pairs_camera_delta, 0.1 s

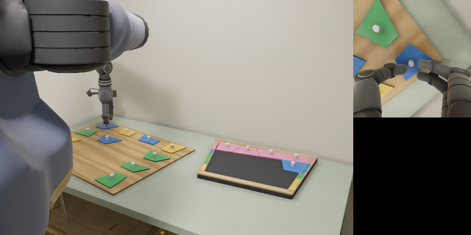R -332 17 1663, -2 93 37, -10 -37 92, 23, tips 0 -23 158, 15 22 160, -15 22 160. Base. Camera 600, 0 -94 -33

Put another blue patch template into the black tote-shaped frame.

position x=+1 y=+8 z=+2 rotation rx=+0.5 ry=+0.4 rz=+0.3 grip=-9 thumb thumb_x=+0 thumb_y=+4 thumb_z=+0 index index_x=+0 index_y=-4 index_z=+0 middle middle_x=+0 middle_y=-5 middle_z=+0 | base forward=+0 left=+0 turn_left=+0.0
